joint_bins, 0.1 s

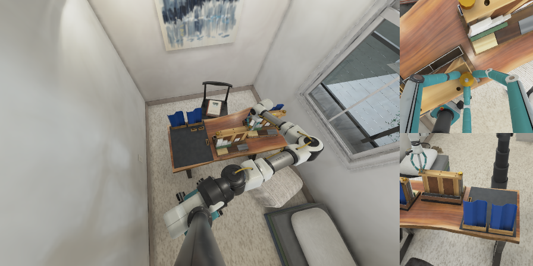R joints 72 104 -91 102 90 -71 167, 295 -701 1008, 0 0 -100, -98 -20 0, 28, tips 0 -21 199, 19 10 199, -16 11 198. Torso joints 510. Base. Camera 27 -46 2014, 39 -22 -89, -50 -86 -1

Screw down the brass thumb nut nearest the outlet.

128 128 128 128 128 128 128 51 128 125 128 130 129 128 126 129 128 128 128 128 128
